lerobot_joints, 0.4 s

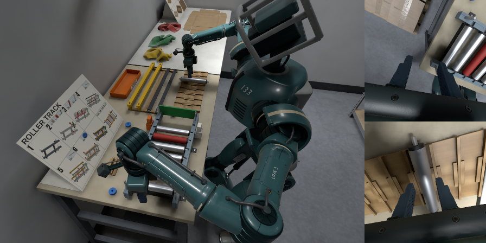R joints 76 101 -89 107 -89 83 18, 282 -520 65, -11 2 -99, -21 -98 0, 37. L joints 111 64 -97 99 101 -100 35, 448 344 232, 0 0 -100, 0 -100 0, 45. Torso joints 376. Base. Camera 338 681 843, 0 -71 -70, -100 0 0
{"right_j1.pos": 75.6, "right_j2.pos": 101.0, "right_j3.pos": -88.9, "right_j4.pos": 107.0, "right_j5.pos": -89.2, "right_j6.pos": 82.6, "right_j7.pos": 17.7, "right_grip.pos": 34, "left_j1.pos": 110.7, "left_j2.pos": 63.7, "left_j3.pos": -97.0, "left_j4.pos": 98.6, "left_j5.pos": 100.8, "left_j6.pos": -100.2, "left_j7.pos": 35.4, "left_grip.pos": 41, "t1.pos": 375.9, "forward.pos": 0.0, "left.pos": 0.0, "turn_left.pos": 0.0}

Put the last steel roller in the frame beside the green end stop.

{"right_j1.pos": 73.0, "right_j2.pos": 100.1, "right_j3.pos": -91.7, "right_j4.pos": 106.6, "right_j5.pos": -91.0, "right_j6.pos": 76.7, "right_j7.pos": 18.2, "right_grip.pos": 34, "left_j1.pos": 110.7, "left_j2.pos": 63.7, "left_j3.pos": -97.0, "left_j4.pos": 98.6, "left_j5.pos": 100.8, "left_j6.pos": -100.2, "left_j7.pos": 35.4, "left_grip.pos": 41, "t1.pos": 375.9, "forward.pos": 0.0, "left.pos": 0.2, "turn_left.pos": 0.0}
